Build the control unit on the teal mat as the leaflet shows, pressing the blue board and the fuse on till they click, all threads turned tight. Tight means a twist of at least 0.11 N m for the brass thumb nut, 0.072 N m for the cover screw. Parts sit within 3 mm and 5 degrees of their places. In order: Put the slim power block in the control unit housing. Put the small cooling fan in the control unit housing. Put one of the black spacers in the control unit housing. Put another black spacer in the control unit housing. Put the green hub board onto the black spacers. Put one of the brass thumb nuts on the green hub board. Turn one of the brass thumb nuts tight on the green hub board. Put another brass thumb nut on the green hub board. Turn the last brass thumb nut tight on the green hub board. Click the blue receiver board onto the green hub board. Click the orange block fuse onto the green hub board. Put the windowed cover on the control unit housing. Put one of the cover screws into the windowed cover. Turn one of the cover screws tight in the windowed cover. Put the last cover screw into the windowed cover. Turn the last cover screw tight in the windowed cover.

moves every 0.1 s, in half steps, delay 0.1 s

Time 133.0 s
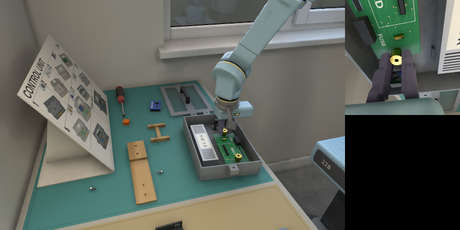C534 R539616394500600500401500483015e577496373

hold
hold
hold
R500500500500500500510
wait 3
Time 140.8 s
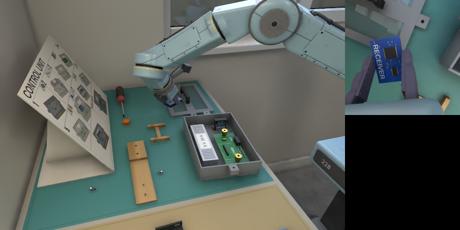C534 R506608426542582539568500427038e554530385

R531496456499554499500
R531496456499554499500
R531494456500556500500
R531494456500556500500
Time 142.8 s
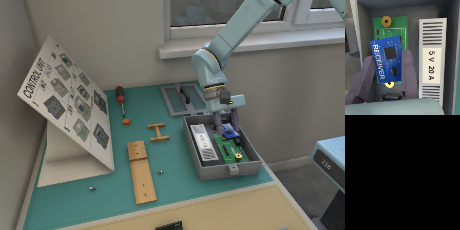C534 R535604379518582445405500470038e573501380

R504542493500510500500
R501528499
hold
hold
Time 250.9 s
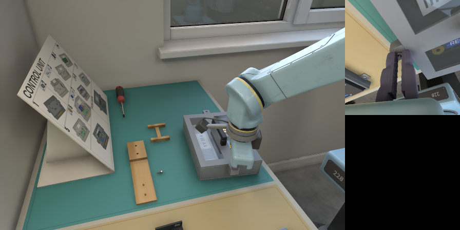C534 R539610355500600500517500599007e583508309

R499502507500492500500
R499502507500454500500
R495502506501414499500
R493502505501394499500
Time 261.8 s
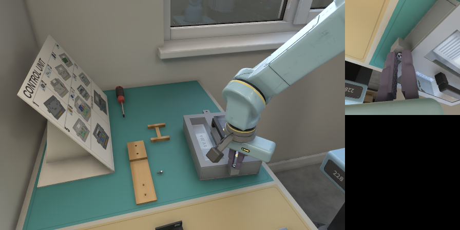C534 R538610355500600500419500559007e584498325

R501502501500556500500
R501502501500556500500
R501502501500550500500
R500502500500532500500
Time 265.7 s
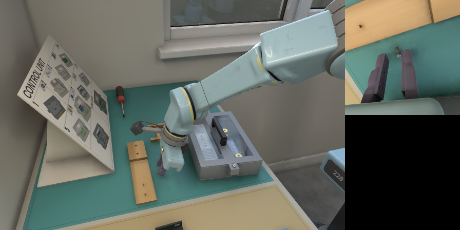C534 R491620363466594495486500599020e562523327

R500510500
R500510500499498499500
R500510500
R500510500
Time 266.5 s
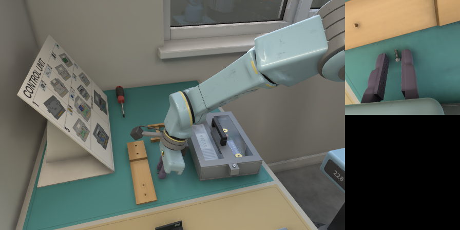C534 R491623363466594494482500598020e561524329

hold
hold
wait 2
R497500500500496500500
R499498499500492500500
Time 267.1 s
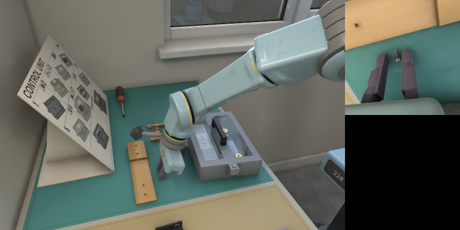C534 R491623363467594494482500598020e561524329

R500498497
R501500496
R501502496500498500480
hold
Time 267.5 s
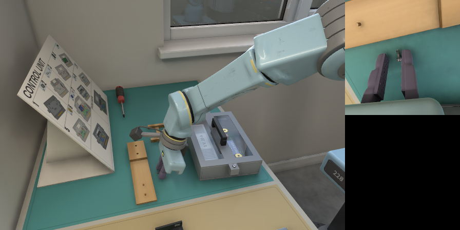C534 R491623362467594493478500598020e561524330

hold
hold
hold
hold
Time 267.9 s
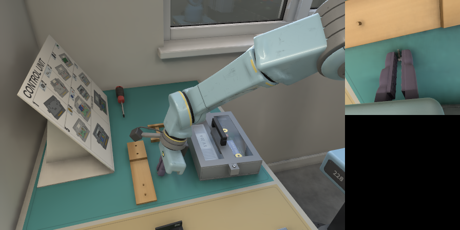C534 R491623362467594492478500598008e561524330

hold
hold
R499474501
R495450506
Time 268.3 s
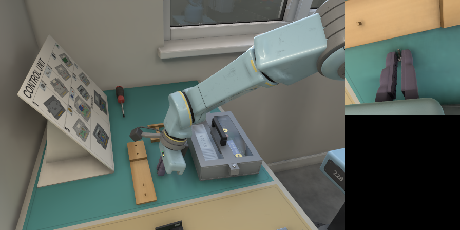C534 R491623362467594492478500598007e561524330

R489444525500498500500
R477458547500496500500
R466478574500492500500
R456492595500490500500
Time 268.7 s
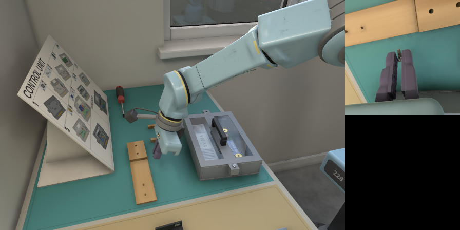C534 R488612369467594492476500597007e562520333

R451500606500488500500
R451502606499488501500
R449502605499488501500
R453504600500488500500
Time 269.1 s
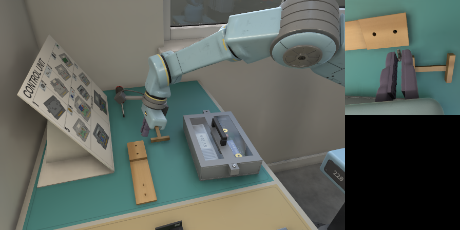C534 R477611392468594488467500594007e555529351

R464518580501490501500
R474534557500494503500
R485544529
R495544512
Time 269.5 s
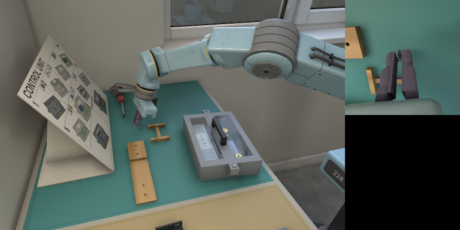C534 R471615407469594487461500592007e550543369

R500526500
R499508499
hold
R500502500
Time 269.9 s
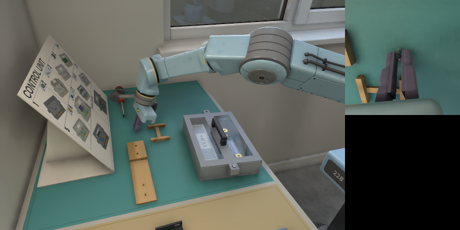C534 R470621408468594487461500592007e549547371

hold
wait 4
R500502500
R500506500
R500510500
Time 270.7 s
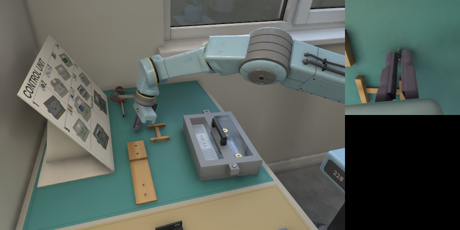C534 R470621408468594487461500592007e549547371

R500512500
R500512500
R500500500
hold
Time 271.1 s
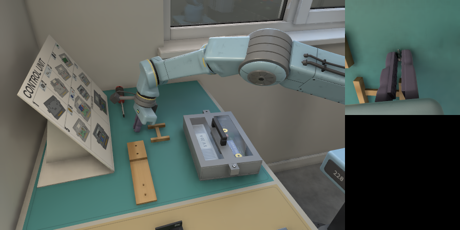C534 R470623408468594487461500592007e549548371

hold
hold
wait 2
R500500500500500500510
R500500500500500500508
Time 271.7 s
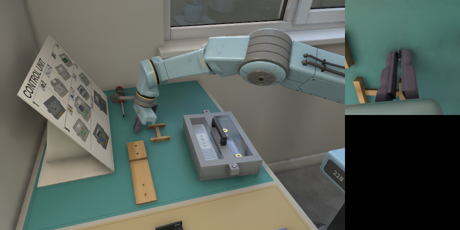C534 R470623408468594487461500592007e549548371

hold
hold
hold
hold
R499500501
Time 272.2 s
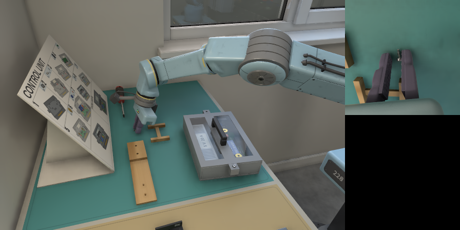C534 R470623408468594487461500592016e549548371

R499498504
R499486504498500506500
R499476504492500515500
R500476503489500525500
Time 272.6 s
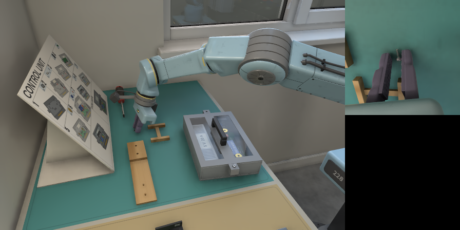C534 R470622409468594487461500592016e549547372

R499484504485500538500
R499488501481500545500
R500488506480500547503
R500490506481502545500
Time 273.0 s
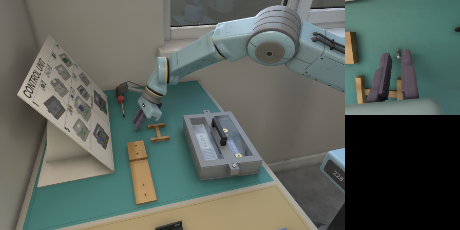C534 R469618409444580477461500592016e554537379

R500492506484502539504
R500498503489500528500
R500504503493500517500
R500506500496500510500
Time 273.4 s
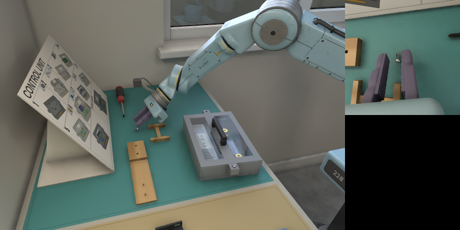C534 R469616410425558469462500592020e559534391

hold
hold
hold
hold
R501504499
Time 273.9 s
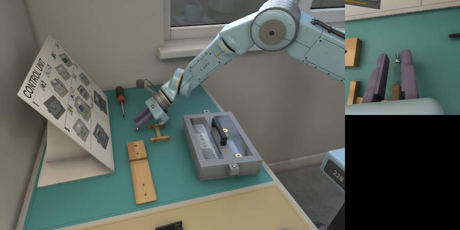C534 R469617410422554468462500592020e559535393

R503506497
R501508496499502499500
R501508496
R501510496
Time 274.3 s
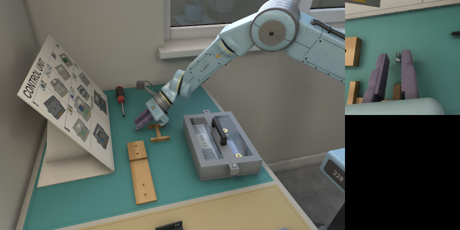C534 R470618410422555469462500593020e559536392

R501510499
R500510500
R500510500
R500512500
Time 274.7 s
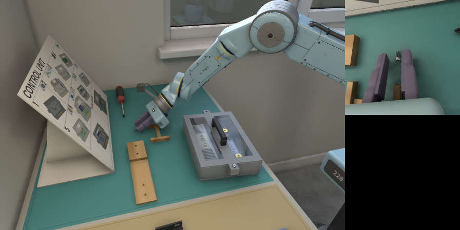C534 R470620409422555469463500593020e559537393

R500510500
R500500500
hold
hold
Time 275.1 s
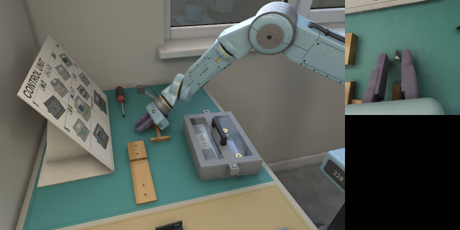C534 R470621409423555469463500593020e558538393

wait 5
R501498499500498500500
R503498497
R503500497
hold
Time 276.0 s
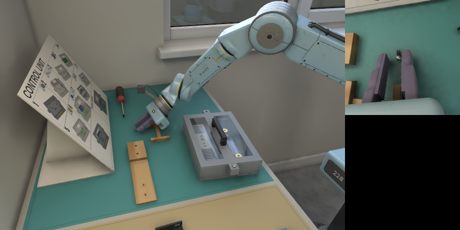C534 R470621409423555468462500592020e559537393

hold
R500500500500500500480
hold
hold
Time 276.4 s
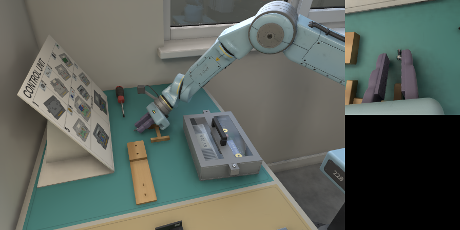C534 R470621409423555468462500592020e559537393

hold
hold
hold
hold
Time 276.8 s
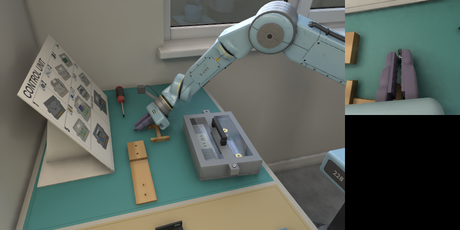C534 R470621409423555468462500592007e559537393

hold
R503474500501498499500
R508452500503494497500
R521448497506482490500
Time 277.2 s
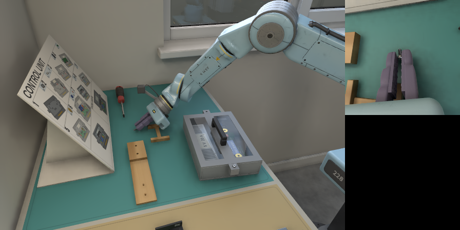C534 R471620409423555468461500592007e559536392

R535464497510470480500
R547476499514462475500
R554486500518460473500
R554490502521458473500
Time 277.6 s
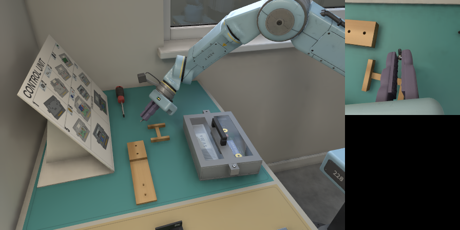C534 R478611408438566459444499583007e562529391

R554492502524458473500
R554492502527458476500
R554492502527458479500
R554490505527456481500
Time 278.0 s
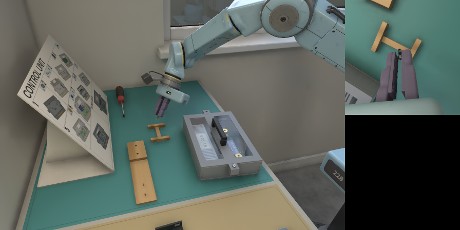C534 R490609409465583457422499562007e562525387

R553492507529456483500
R551490505532456485500
R551490505533458487500
R553488507533458490500
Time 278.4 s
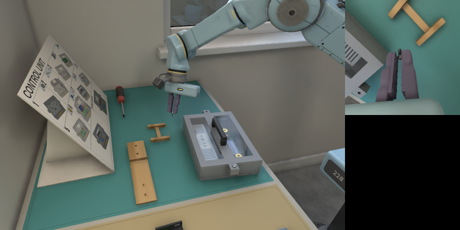C534 R500607410486593467407499538007e563520382

R551488508535456494500
R549488508535456497500
R549488508534456498500
R547488507534456501500
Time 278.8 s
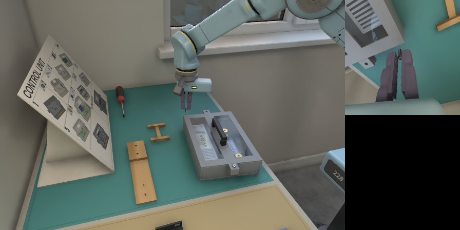C534 R512604412499600492400500503007e567512372

R546486509534458504500
R544486507533458508500
R542490507532460509500
R537498506528464511500
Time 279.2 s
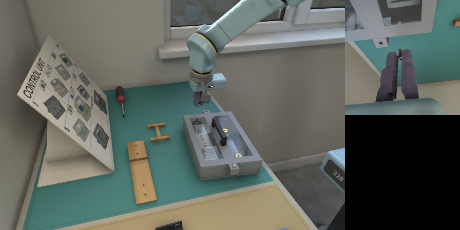C534 R522601414495599516404500471007e574502364

R529510504522472509500
R519526503513482506500
R507536501506492502500
R501526501501498501500
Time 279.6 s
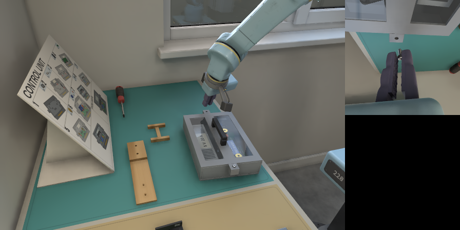C534 R528603415484594530413500452007e578497361

R501510499
R501500499500500500500
R500500500
hold
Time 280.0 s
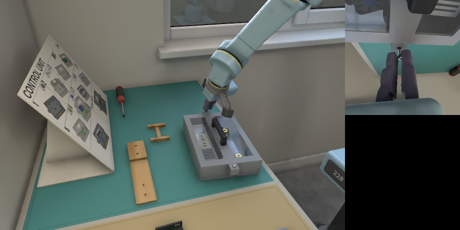C534 R529607415483594530413500451007e577499362

R503500500500500503500
R503500500499500507500
R503500500498500509500
R503500500498500506500
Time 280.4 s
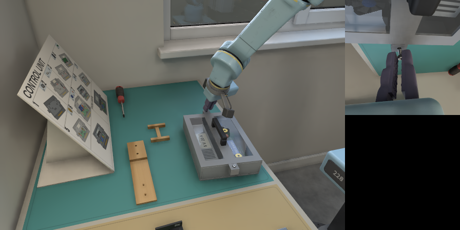C534 R529607415482594530413499451007e578498363

hold
R500504500
R500508500
R500510500
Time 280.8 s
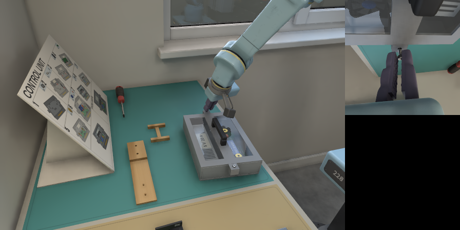C534 R529607414478593529413495451007e579497365

R500510500
R500510500
hold
R500500500
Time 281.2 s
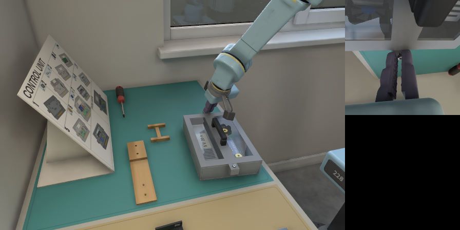C534 R529609414478593529413495451007e578498365

hold
hold
hold
hold
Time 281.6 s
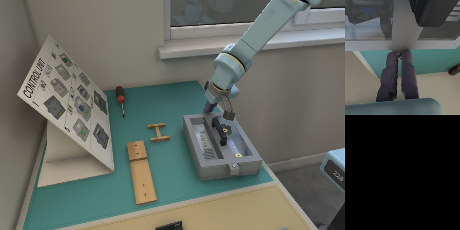C534 R529609415478593529413495451007e578498366

hold
R500500500500500500510
R500500500501500501509
hold
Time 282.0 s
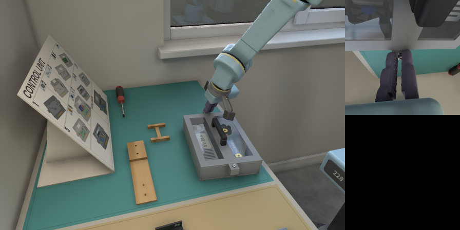C534 R529609414478593529413495451011e578498365

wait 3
R500500500
R499498499499500499500
R497498497497500497500
R496498499493500496500
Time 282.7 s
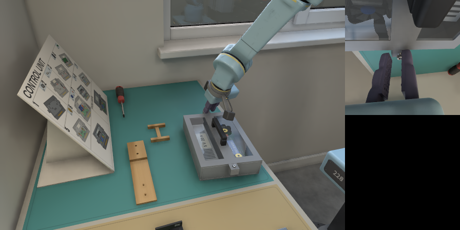C534 R529609414478593529413495451016e578498365

R497500500490500494500
R499500501488502492500
R497502500488502492500
R499502501490500491500
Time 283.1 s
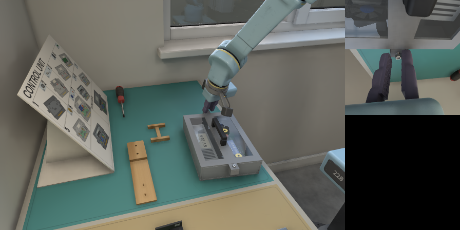C534 R528609414483596522413496452016e578498368

R500502503488500489500
R500502500487500491500
R500502500488500492500
R500500500488500492500
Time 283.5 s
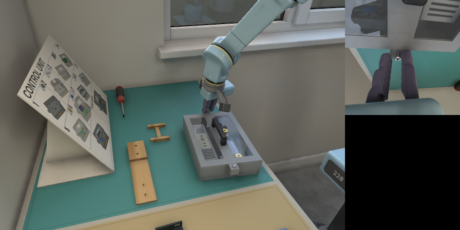C534 R528609414490599513412497452016e577500372

R500500500490500491500
R499500501490500491500
R499502501488500492500
R499502501488500492500
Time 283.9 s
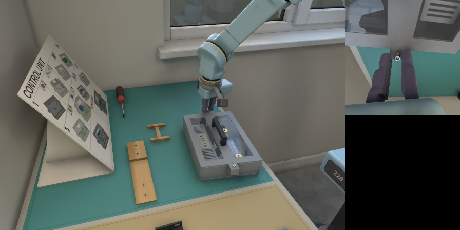C534 R528609414496600505412499452016e576502375

R500504500493500493500
R500508500496500496500
R500508500
R500506500
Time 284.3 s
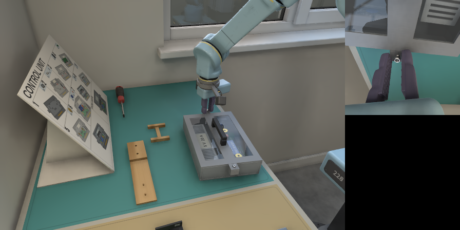C534 R528610415500600500412500452016e575504378

R500500500
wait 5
R499498501
R499498501500492500500
R501498499500452500500
